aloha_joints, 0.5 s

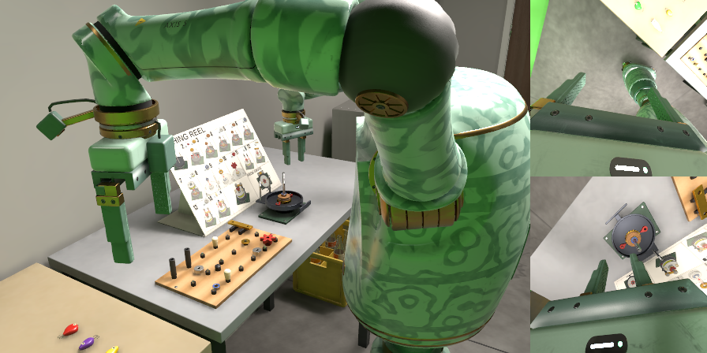R joints 80 101 -82 117 -121 99 -144, 311 -501 168, 0 0 -100, 76 65 0, 40. L joints -3 132 18 105 164 -102 55, 390 372 401, 0 0 -100, 0 -100 0, 110. Torso joints 365. Base. Camera 148 848 670, 17 -91 -38, -98 -17 -4
[-0.053, 2.312, 0.318, 1.828, 2.861, -1.787, 0.962, 1.00, 1.397, 1.754, -1.431, 2.038, -2.113, 1.725, -2.518, 0.36, 0.365, 0.000, 0.000, 0.000]

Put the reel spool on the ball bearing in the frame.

[-0.054, 2.314, 0.319, 1.828, 2.861, -1.787, 0.962, 1.00, 1.396, 1.755, -1.432, 2.036, -2.113, 1.723, -2.518, 0.36, 0.365, -0.015, -0.026, 0.038]
